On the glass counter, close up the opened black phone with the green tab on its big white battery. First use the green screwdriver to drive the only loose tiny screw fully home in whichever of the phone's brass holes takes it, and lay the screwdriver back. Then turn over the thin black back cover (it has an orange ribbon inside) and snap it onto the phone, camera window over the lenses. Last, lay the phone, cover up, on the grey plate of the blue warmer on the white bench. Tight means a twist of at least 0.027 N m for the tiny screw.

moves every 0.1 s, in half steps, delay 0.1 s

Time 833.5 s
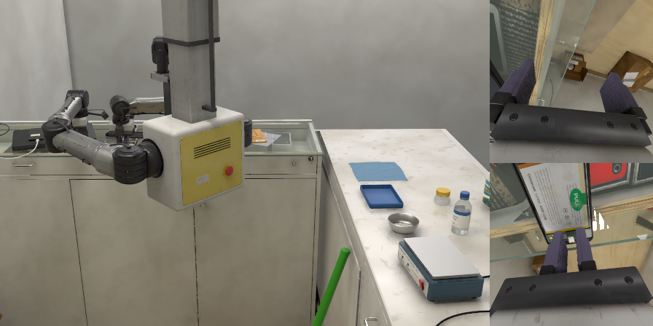C522 R374713836500600509600501495016e453672852 L334704827500600500517500401094e337669746

R500508500
hold
hold
hold
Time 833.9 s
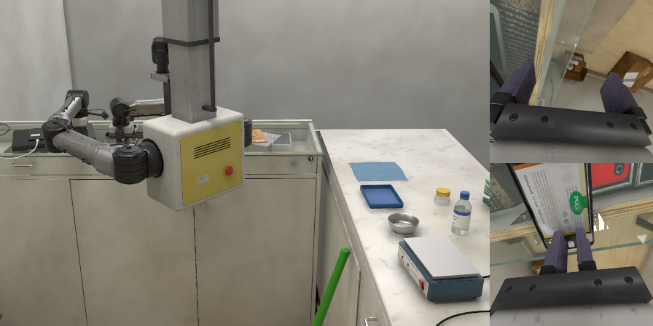C522 R374715836500600509600500496016e453673852 L334704827500600500517500401094e337669746

R500500500500500500493
R500502500
hold
hold
hold
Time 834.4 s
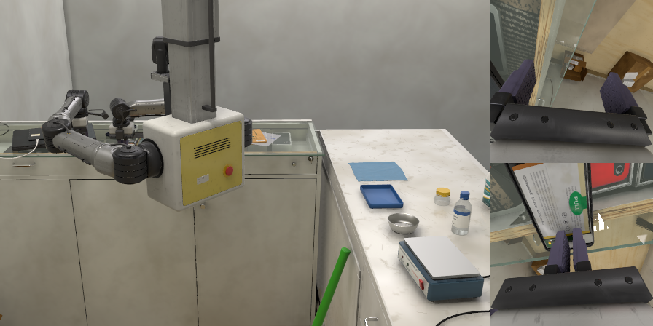C522 R374715836501600509600500496009e453674852 L334704827500600500517500401094e337669746

R502500501
R502502501
R501504502
R500506500
R500504500
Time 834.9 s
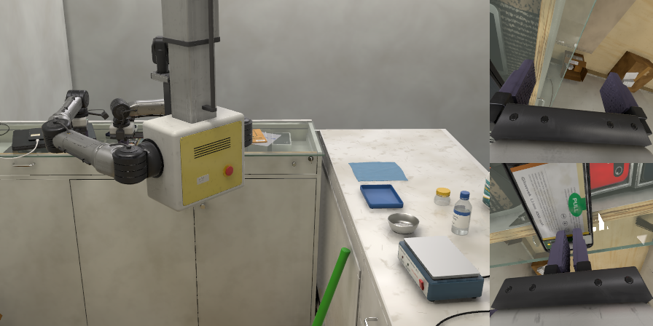C522 R375716836501600509600500496009e454674852 L334704827500600500517500401094e337669746

R500504500
hold
hold
hold
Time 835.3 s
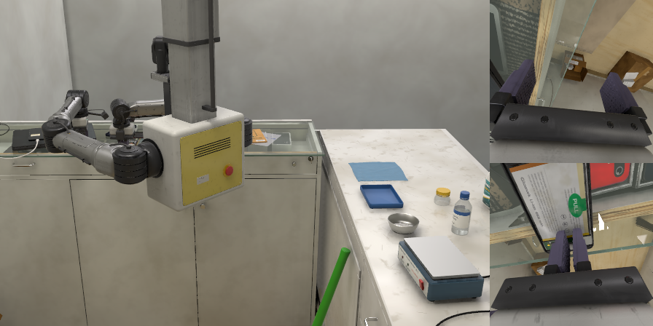C522 R374716836500600509600500496009e454674852 L334704827500600500517500401094e337669746

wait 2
R500502500
R500500500500500500503
R500500500500500500503
R500500500500500500503
R500500500500500500503
R500500500500500500495
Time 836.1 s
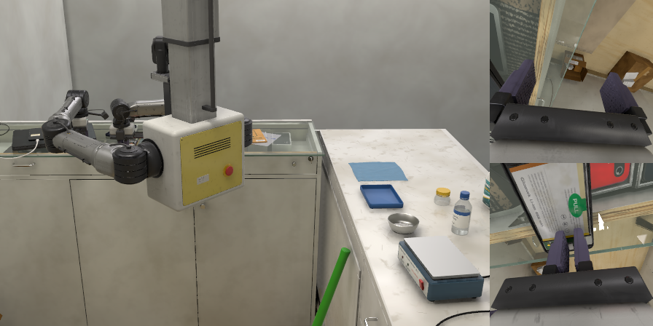C522 R375716836501600509600500496012e454674852 L334704827500600500517500401094e337669746

hold
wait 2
R500498500
R500496500
R499492502
